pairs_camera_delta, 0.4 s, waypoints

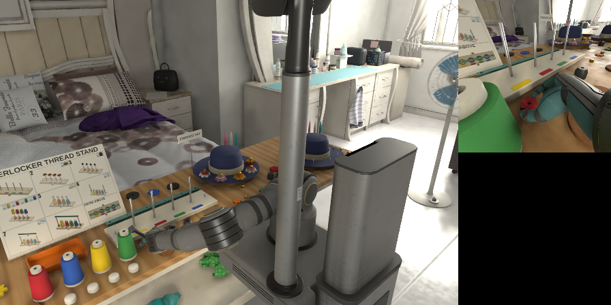R -301 314 1222, -65 54 54, 38 -38 84, 21, tips 13 15 105, 13 60 106, 5 37 57. Base. Camera 784, -2 -91 -40

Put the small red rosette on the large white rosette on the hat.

position x=+5 y=+1 z=-2 grip=-15 thumb thumb_x=+0 thumb_y=+8 thumb_z=-1 index index_x=+0 index_y=-7 index_z=-2 middle middle_x=+0 middle_y=+0 middle_z=-2
